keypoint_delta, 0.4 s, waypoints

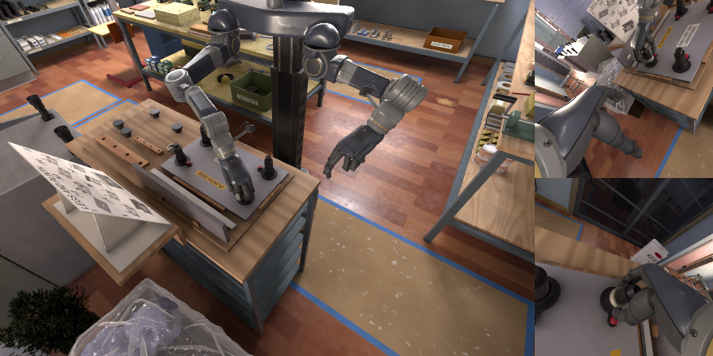R -104 673 548, 0 100 0, 50 0 -86, 40, tips 15 18 125, 24 74 126, 6 73 125, -10 43 56, -22 42 51. L 203 537 518, 0 100 0, 92 0 40, 96, tips 15 12 123, 23 -106 124, 6 -106 125, -10 -40 66, -22 -39 60. Base. Camera 1605, -3 75 67, 100 4 0

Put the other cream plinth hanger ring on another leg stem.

R489434510491501507507501491t500496500i500506499m500506500r500498507l500498506 L500500500t500500500i500500500r500500500l501501500 B500500500
